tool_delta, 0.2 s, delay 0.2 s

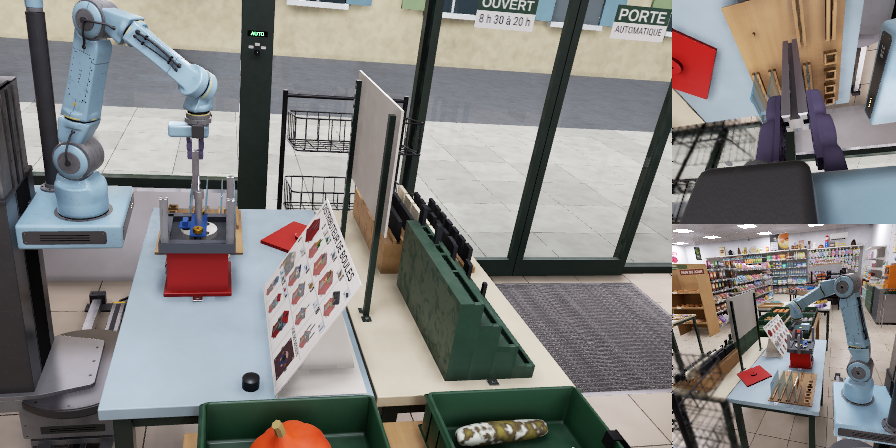R -330 533 1541, 1 100 1, -98 1 -18, 17. Base. Camera 1625, 4 42 91, 100 -9 0

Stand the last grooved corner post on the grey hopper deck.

R581548492501501501483 B500500500
